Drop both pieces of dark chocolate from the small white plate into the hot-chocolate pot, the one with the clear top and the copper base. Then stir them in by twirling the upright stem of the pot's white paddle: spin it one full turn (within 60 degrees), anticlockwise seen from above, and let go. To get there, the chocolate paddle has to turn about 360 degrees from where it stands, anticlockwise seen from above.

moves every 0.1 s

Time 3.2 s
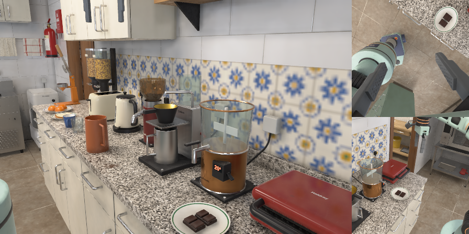C516 R452488442500600500599500484080e367454411

R500500500500500500494
R503506499500501500500
R507517497500503500500
R514533495500506500500
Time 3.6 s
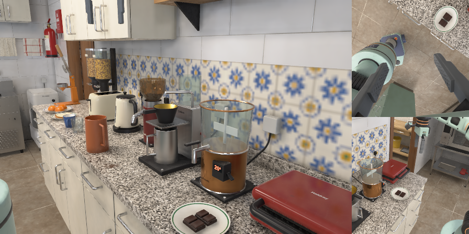C516 R453491442500600500598500482074e367454411

R521549493500508500500
R526559492500510500500
R529565491500511500500
R531567490500512500500
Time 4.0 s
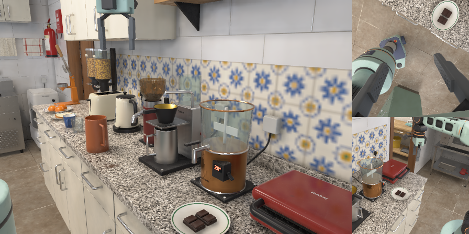C516 R461509439500600500596500472074e370454412

R531568489500512500500
R532568489500511499500
R532568489500511499500
R533568489500511499500
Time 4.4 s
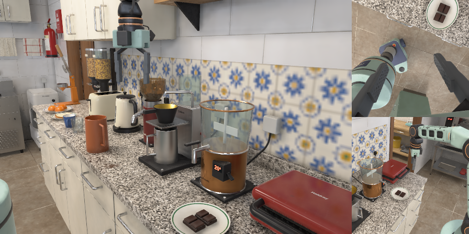C516 R471531436500600500592500460074e379457416

R533568490500512500500
R533567489500512500500
R534567489500512500500
R534567489500512499500
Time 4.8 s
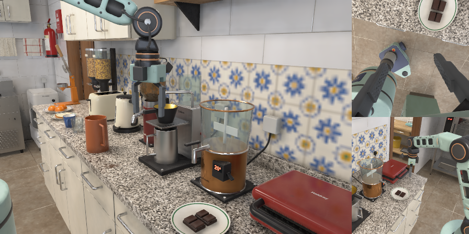C516 R482553433499600500586501448074e391462421

R534567489500512499500
R534567489500512499500
R534566489500511499500
R534567489500511500500
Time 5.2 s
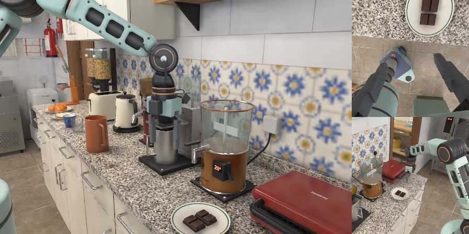C516 R493574429500600500578500438074e406471425

R534567489500511500500
R533568489500512500500
R532568490500512499500
R530567490500512499500
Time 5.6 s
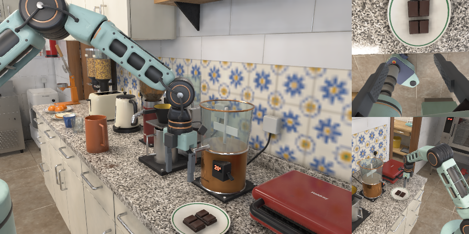C516 R503596426499600500569500428074e421485428

R528567492500511499500
R523560492500510499500
R516550495500508499500
R509533497500505499500
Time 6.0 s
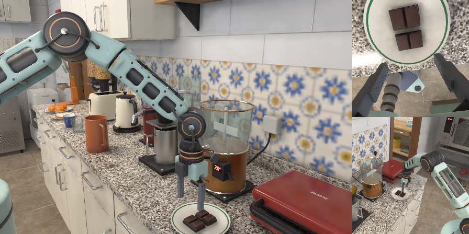C516 R511615424500600499561500421074e433499428

R503518499
hold
hold
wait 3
R500499500
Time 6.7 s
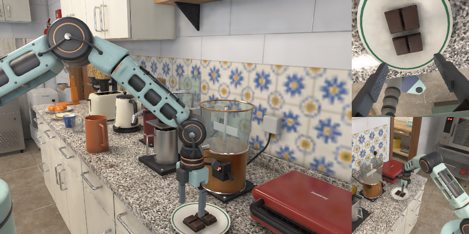C516 R511618423500600500560500420074e435502428

hold
R500498500
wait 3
R500501500
R503508503
